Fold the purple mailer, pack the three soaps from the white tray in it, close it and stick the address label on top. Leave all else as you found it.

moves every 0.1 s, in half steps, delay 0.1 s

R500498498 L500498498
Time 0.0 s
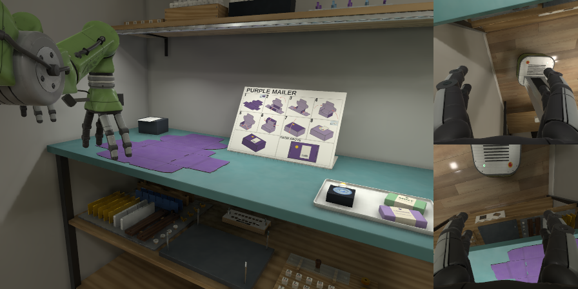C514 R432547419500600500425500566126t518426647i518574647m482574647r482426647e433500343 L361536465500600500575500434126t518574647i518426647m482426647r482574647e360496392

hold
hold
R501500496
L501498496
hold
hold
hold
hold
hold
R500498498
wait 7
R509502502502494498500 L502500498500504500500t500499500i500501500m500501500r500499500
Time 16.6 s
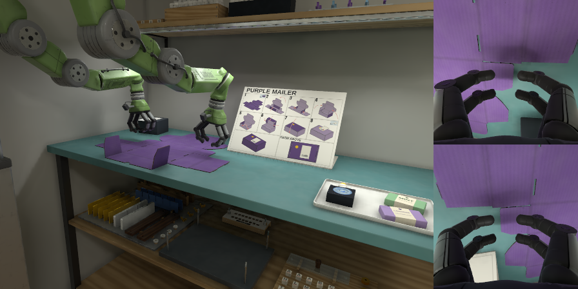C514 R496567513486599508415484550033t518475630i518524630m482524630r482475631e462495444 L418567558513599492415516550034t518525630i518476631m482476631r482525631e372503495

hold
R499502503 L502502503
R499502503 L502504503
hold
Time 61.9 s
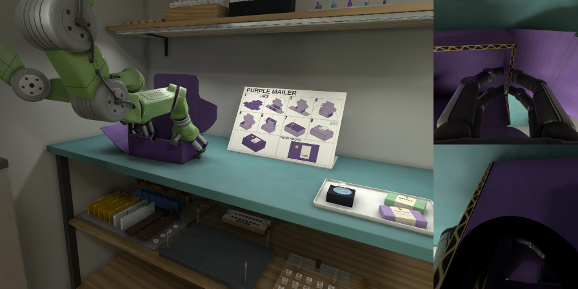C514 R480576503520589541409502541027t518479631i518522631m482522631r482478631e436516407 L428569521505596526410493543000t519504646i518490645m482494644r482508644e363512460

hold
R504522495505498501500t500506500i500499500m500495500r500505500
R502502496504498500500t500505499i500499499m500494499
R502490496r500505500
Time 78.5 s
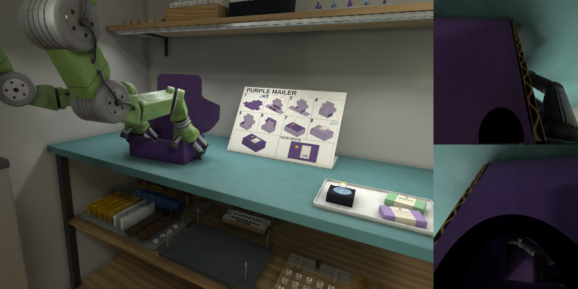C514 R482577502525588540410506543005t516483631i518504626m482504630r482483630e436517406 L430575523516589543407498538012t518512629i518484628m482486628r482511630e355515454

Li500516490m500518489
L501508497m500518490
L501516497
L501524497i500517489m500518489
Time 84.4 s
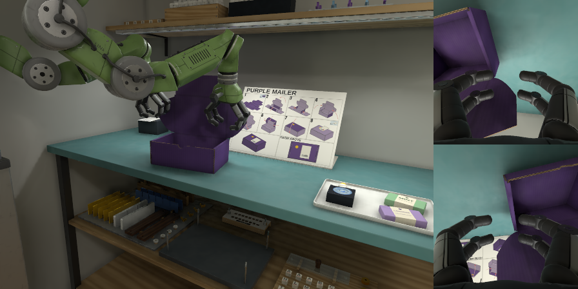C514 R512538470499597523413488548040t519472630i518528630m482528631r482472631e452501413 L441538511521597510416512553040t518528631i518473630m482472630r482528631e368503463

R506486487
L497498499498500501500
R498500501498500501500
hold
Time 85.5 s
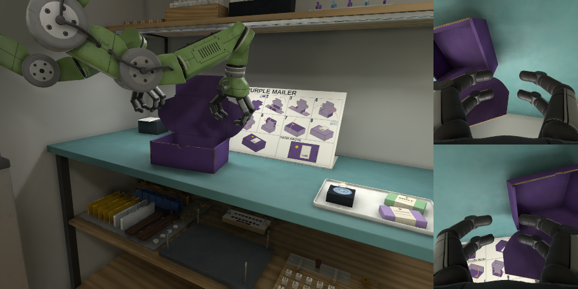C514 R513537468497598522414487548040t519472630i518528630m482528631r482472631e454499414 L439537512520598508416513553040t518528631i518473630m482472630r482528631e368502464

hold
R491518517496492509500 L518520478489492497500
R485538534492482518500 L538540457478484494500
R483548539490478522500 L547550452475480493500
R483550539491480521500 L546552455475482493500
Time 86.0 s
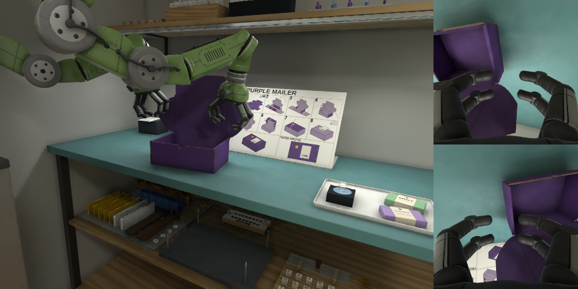C514 R510544474484597516411479540040t519472630i518528630m482528631r482472631e460497419 L446544504523597498412522542040t518528631i518473630m482472630r482528631e370502464

R484556532496484521500 L536558463481486490500
R482562522499488519500 L526562473486490487500
R483564510503494517500 L515564482489496485500
R482560506505498513500 L510560490494500485500
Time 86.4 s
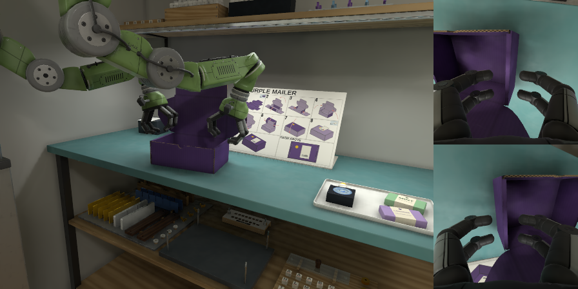C514 R507557479468594511412466532040t519472630i518528630m482528631r482472631e466498425 L453557498531594488411533532040t518528631i518473630m482472630r482528631e370506463

R476540507e498522501 L516540491498500489500
R470516508e485518497 L523518492
R476502507500504500500e486508496 L517504497499502498500
R485498506500506500500e493502500 L507498508499506498500
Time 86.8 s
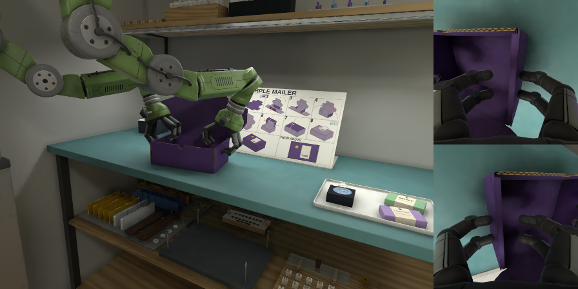C514 R503563481465593513413463531040t519471630i518528630m482528631r482472631e464501425 L457563497534593487413537532040t518529631i518473630m482472630r482528631e370509463

R486500508500510500500e492504498 L502498520501510497500
R483500507501516502500t500503500e487506494 L501498530502514499500
R482500508501518502500i500498499m500497499r500504498e486506492 L502498536500518500500t500497499r500498500
R483500510500518500500t500505499i500494499m500494498r500507498e487506494 L501498534499518498500
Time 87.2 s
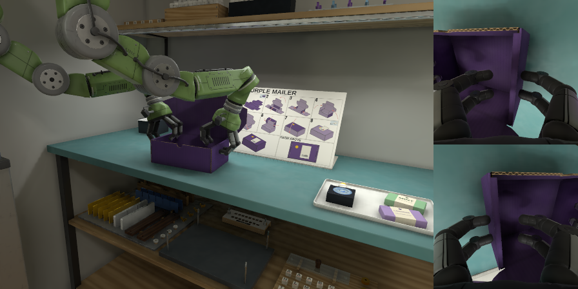C514 R501563482466593516416463539042t519469631i518528630m482528631r482470631e462502424 L458563502533593484416537539042t518530631i518473630m482472630r482530631e373508466

R486500508500514500500t500506498i500492498m500492497r500509497e490506494 L502498524499512498500t500496499r500497499
Ri500495498m500495498r500508497 L499498514500508500500t500495499
R504498495501504502500t500504499i500499499m500499500r500505498 L488494511r500496499
R518488487500502500500t500501500i500502501m500502501r500502500 L477486513
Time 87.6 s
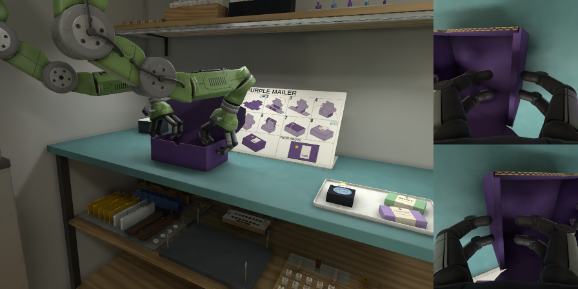C514 R500563483468593518419463546032t519473629i518521628m482521628r482474630e460503422 L458563507532593481419537546041t518529631i518473630m482472630r482529630e376506471

R519452485498500492500t500501500i500501501m500501501r500502500 L474454510506500506500r500498500
R514418485495500484500t500498501i500506502m500506502r500496502 L476418507510500510500t500501500r500501500
R518410471497502479500 L463410503517500513500t500502500
R525416456501502474500 L445416504523498512500
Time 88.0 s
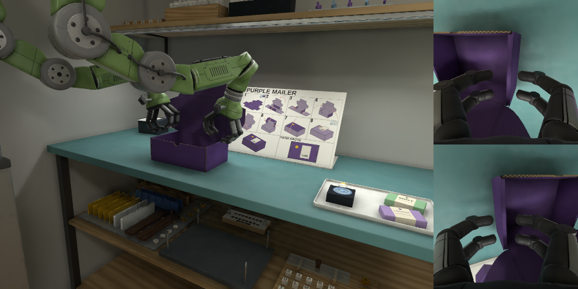C514 R505551480475595517417470547035t518474630i518524630m482525630r482475630e460500421 L453551509528595486418531548038t518526630i518473630m482472630r482527630e375504471

R532426443506502471500 L430426503529498511500
R532440440508502470500 L428438502531498510500
R521464460505500481500 L452464500520500507500
L482488501
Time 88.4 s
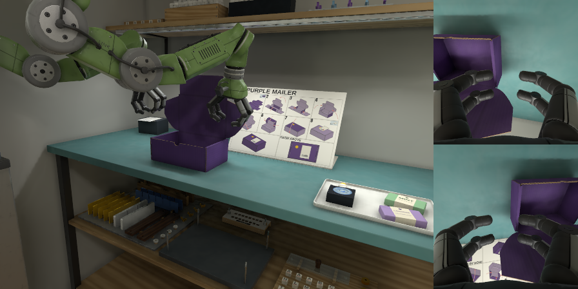C514 R512537468496597522413486548039t519472630i518528630m482528631r482472631e454499414 L439537510521597507415515551039t518528630i518473630m482472630r482528630e368502464

L498500504501500502500
hold
hold
hold
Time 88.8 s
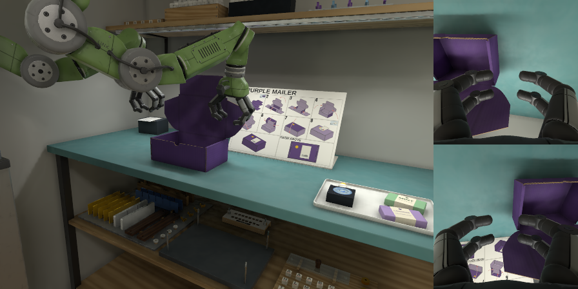C514 R513537469496598522413486547039t519472630i518528630m482528631r482472631e454499413 L438537511520598508415514551039t518528630i518473630m482472630r482528630e367502463

B500495500
B500486501
B499476501
B499466501
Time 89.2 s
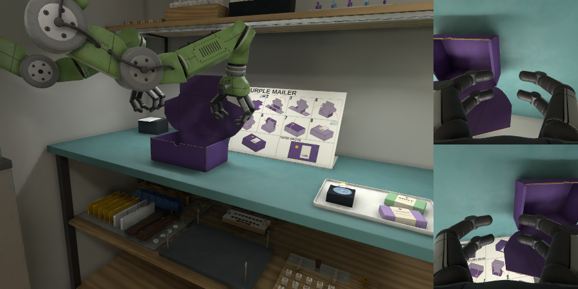C514 R514536467497598522413487547039t519472630i518528630m482528631r482472631e456499412 L440536510521597508415514551039t518528630i518473630m482472630r482528630e369502462

B499458501
B498452502
B498447502
B498444502
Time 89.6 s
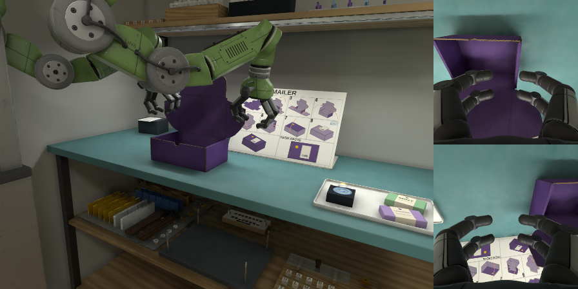C514 R532537457496598522413486547039t519472630i518528630m482528631r482472631e471499403 L457537499520598508415514551039t518528630i518473630m482472630r482528630e384502453

B498444502
B498445503
B499447502
B499451502
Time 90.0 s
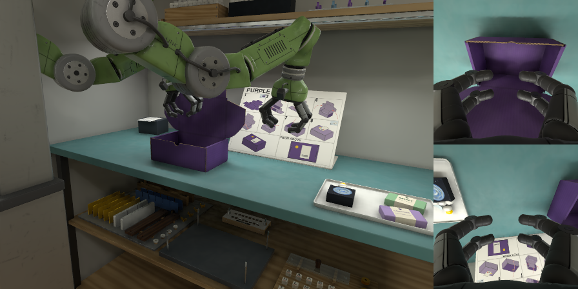C514 R552536445496597522412486546039t519472630i518528630m482528631r482472631e491499391 L477536487520598508415513550039t518528630i518473630m482472630r482528630e404502440

B499457502
B499465502
B499473501
L491498500 B499483500
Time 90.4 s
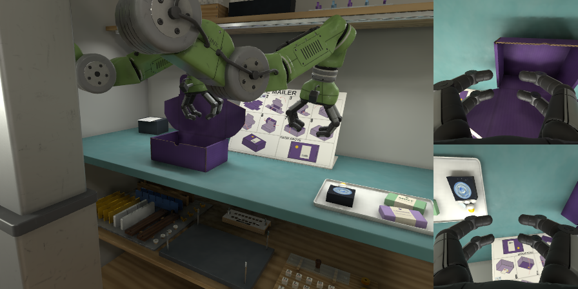C514 R568537436496597522412486546039t519472630i518528630m482528631r482472631e508499382 L493537478520598508414513550039t518528630i518473630m482472630r482528630e420502430

B499493500
hold
hold
hold
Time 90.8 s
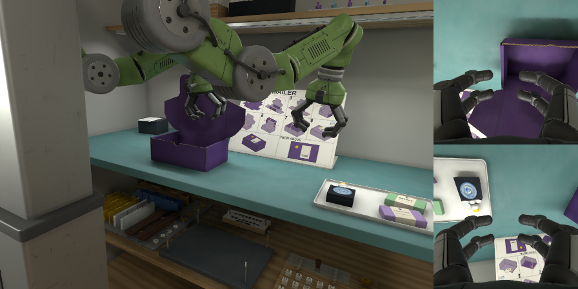C514 R569536435496597522412486546039t519472630i518528630m482528631r482472631e512499379 L494536476520598508414514550039t518528630i518473630m482472630r482528630e424502427

hold
hold
hold
hold
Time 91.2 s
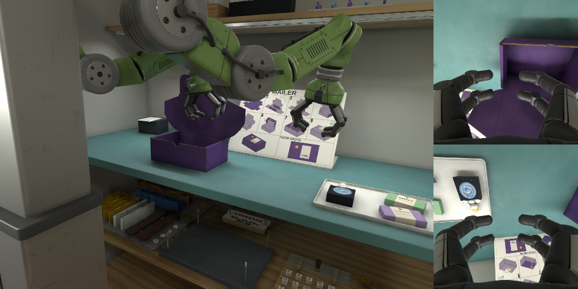C514 R570537435496598522412486546039t519472630i518528630m482528631r482472631e512499379 L494537476520598508414514550039t518528630i518473630m482472630r482528630e424502427

hold
hold
hold
R497508499e501510502 L497508499e501510502
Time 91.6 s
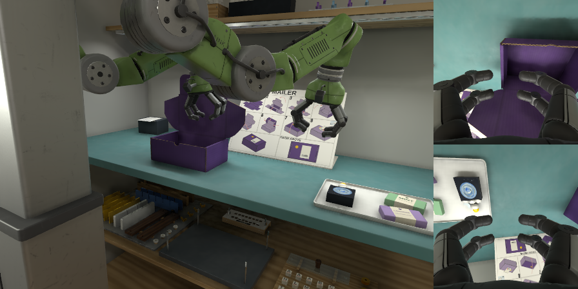C514 R570536435496598522412486546039t519472630i518528630m482528631r482472631e512499379 L494536476520598508414514550039t518528630i518473630m482472630r482528630e424502427

R499524498e501524502 L499524498e501524502
R499536498e501536502 L499536498e501536502
R499536498e501538502 L499536498e501538502
R497528499e501532502 L497528499e501532502
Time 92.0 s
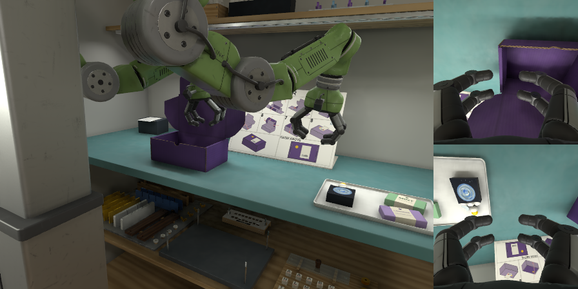C514 R570543435496598522412486546039t519472630i518528630m482528631r482472631e512503379 L494543476520598508414513550039t518528630i518473630m482472630r482528630e424507427

L497512499
hold
hold
hold
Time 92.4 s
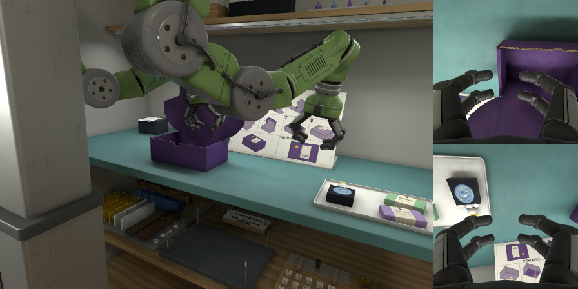C514 R570545435496598522412486546039t519472630i518528630m482528631r482472631e512507379 L494545476520598508414514550039t518528630i518473630m482472630r482528630e424511427

hold
Lt500501501i500499501r500501501
Lt500506506i500494506m500494506r500506506
Lt500517513i500480514m500480514r500520514
Lt500533516i500465516m500464516r500535516
Lt500535511i500461510m500461510r500539510
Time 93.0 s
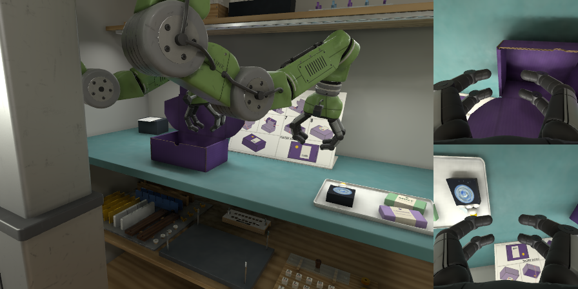C514 R570545435496598522412486546039t519472630i518528630m482528631r482472631e512507379 L494545476520598508414514550053t518534637i518466637m482466637r482535636e424511427

Lt500528503
Lt500515499i500487499m500487499
Lt500507499
Lm500499500r500501500
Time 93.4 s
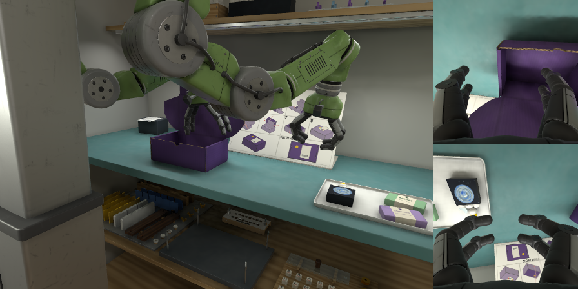C514 R570545435496598522412486546039t519472630i518528630m482528631r482472631e512507379 L494545476520598508414514550126t518572647i518427647m482427646r482573646e424511427

hold
Rt500494506i500506506m500506506r500494506
Rt500483513i500520514m500520514r500480514
Rt500468516i500536516m500535516r500464516
Rt500464511i500539510m500539510r500461510
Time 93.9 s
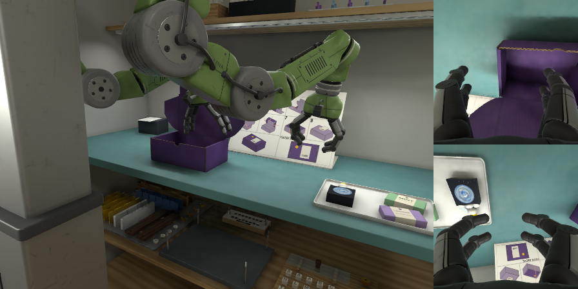C514 R570545435496598522412486546074t519456643i518546644m482546644r482453644e512507379 L494545476520598508414514550126t518574647i518427646m482426646r482574646e424511427

Rt500471504
Rt500484499m500513499r500487499
Ri500504500
hold
R503500494497500499500t500505500i500496500m500497500r500503500 L492498502
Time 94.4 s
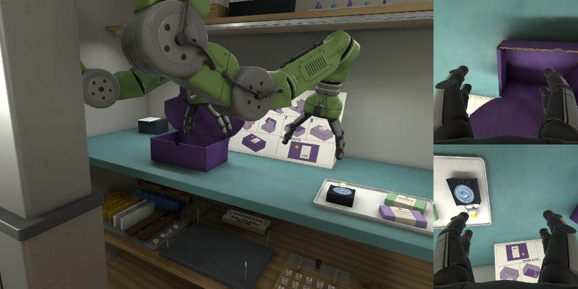C514 R570545435496598522412486546126t519427647i518574646m482573647r482426647e512507379 L494545476520598508414514550126t518574647i518427646m482426646r482574646e424511427

R531512469482502496500t500511500i500490500m500492500r500508500 L462492523495498496500
R557526446468504495500t500513500i500489500m500488500r500512500 L430486543489496492500
R560540444470504496500t500510500i500489500m500489500r500511500 L417484552486496492500
R554550452479504495500t500506500i500489500m500489500r500510500 L416484555487496493500
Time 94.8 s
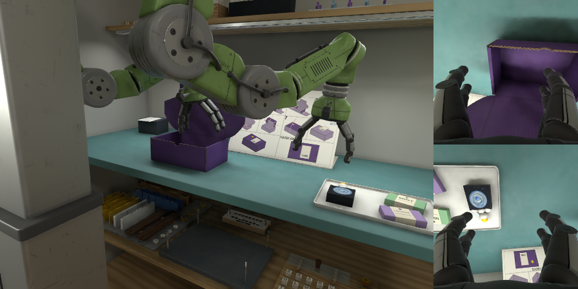C514 R576548429498600510413493548113t519437647i518565647m482566647r482434647e516506381 L487544481523597505414518548126t518574647i518427646m482426646r482574646e421510428

R541556459t500504500i500489500m500489500r500511500 L416484555487496493500
R532556467t500504500i500489500m500489500r500511500 L415484553487496493500
R516536480t500505500i500489500m500489500r500510500 L414482552487496493500
Rt500507500i500496500m500496500r500509500 L415482553488496495500
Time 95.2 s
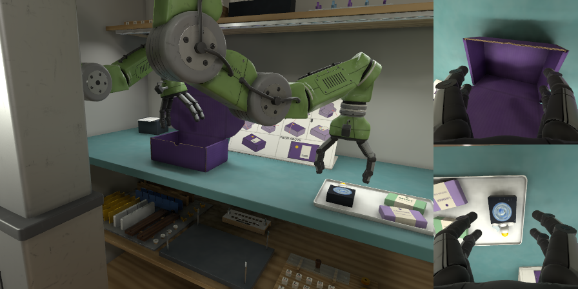C514 R587560420499600500413499550093t519444647i518553647m482553647r482447647e521510382 L469540493529596495414528543126t518574647i518427646m482426646r482574646e416507432

Rt500508500i500496500m500495500r500504500 L415484553490496494500
R497498499499500498500t500508500i500497500r500503500 L415484553489496492500
Rt500505500i500486499m500486499r500512499 L416484555487496493500
Rt500498500i500499500m500498500r500501500 L418484554487496493500
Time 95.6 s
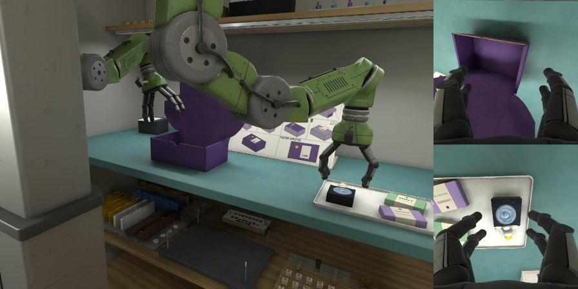C514 R587562419500600500413500550078t519452647i518546647m482546647r482454647e521511381 L451537505535593487415537538126t518574647i518427646m482426646r482574646e411500441

Rt500501500i500501500m500501500 L417484552487496493500
Rr500495500 L417484553488496495500
L417484553490496494500
Re501502502 L423484547490496494500e467444560
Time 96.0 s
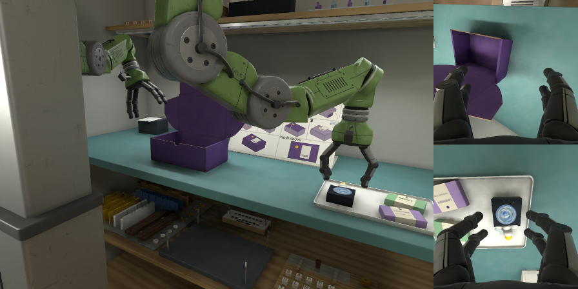C514 R587562419500600500413500550073t519454647i518544647m482543647r482456647e521511381 L433533517540589479416545531126t518574647i518427646m482426646r482574646e406490454

Rt500501500 L451490527494496497500
L483496507
L500500496
hold
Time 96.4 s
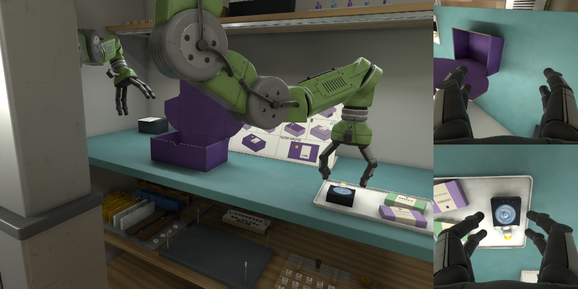C514 R587562419500600500413500550073t519455647i518544647m482544647r482455647e521511381 L422532524544586475417550526126t518574647i518427646m482426646r482574646e401483462

hold
hold
L502500499
L504502498
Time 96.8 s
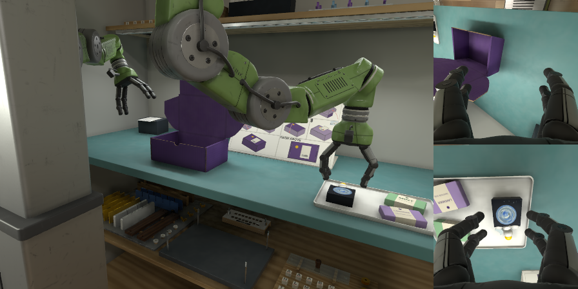C514 R587562419500600500413500550073t519456647i518544647m482544647r482455647e521511381 L423531523543587476417549527126t518574647i518427646m482426646r482574646e401483462

hold
hold
hold
R502522499t500502500i500497500m500497500r500503500
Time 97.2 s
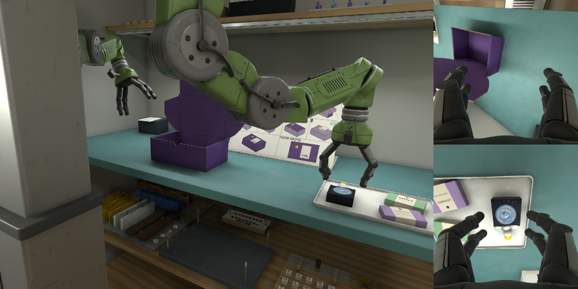C514 R587562419500600500413500550073t519456647i518544647m482544647r482455647e521511381 L423531523543587476417549527126t518574647i518427646m482426646r482574646e401483462

R505544502t500506499i500491499m500491499r500509499
R504548503t500502500i500497500m500497500r500503500 L499498498
R502540499t500499500i500502500m500502500r500499500
R498528496
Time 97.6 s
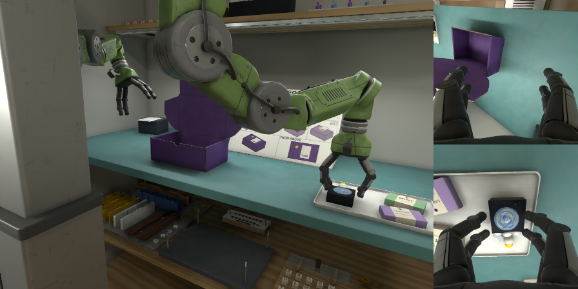C514 R588570420500600500413500550064t519459646i518540646m482539646r482461646e521514382 L423531523543587476417549527126t518574647i518427646m482426646r482574646e401483462

R498518496r500497500
hold
R500500500
hold
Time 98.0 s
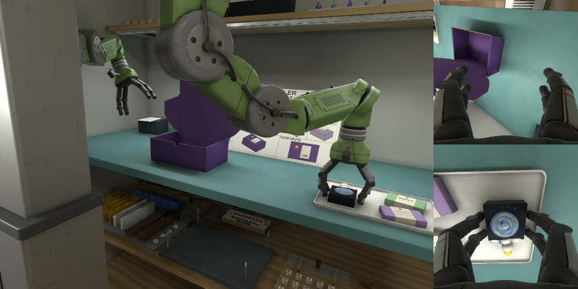C514 R588574419500600500413500550070t519457647i518543647m482543647r482457647e521515381 L423531523543587476417549527126t518574647i518427646m482426646r482574646e401483462

hold
Rt500503500i500497500m500497500r500503500
Rt500508500i500492500m500492500r500509500
Rt500505500i500496500m500496500r500503500
Rt500506499i500491499m500491499r500509499
Rt500512498i500482497m500482497r500518497
